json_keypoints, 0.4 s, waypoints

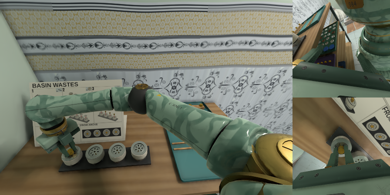R 577 -32 78, 1 0 -100, 29 -96 1, 19. L 272 37 -18, -35 -82 -45, -53 57 -63, 110. Base. Head -43 33. Camera 169 -61 506, 61 -57 -54, -68 -73 0
{"right": {"points": [576.0, -31.4, 197.8, 571.3, -13.3, 77.7, 582.7, -50.3, 77.9]}, "left": {"points": [313.7, 135.5, 35.7, 237.7, 74.0, -59.4, 306.3, -0.1, 22.5]}, "base": [0.0, 0.0, 0.000], "head": [-0.749, 0.575]}

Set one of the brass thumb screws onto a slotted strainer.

{"right": {"points": [576.8, -30.6, 196.3, 586.2, -18.8, 76.2, 567.4, -43.1, 76.3]}, "left": {"points": [313.9, 135.3, 35.8, 237.8, 73.8, -59.4, 306.5, -0.3, 22.5]}}
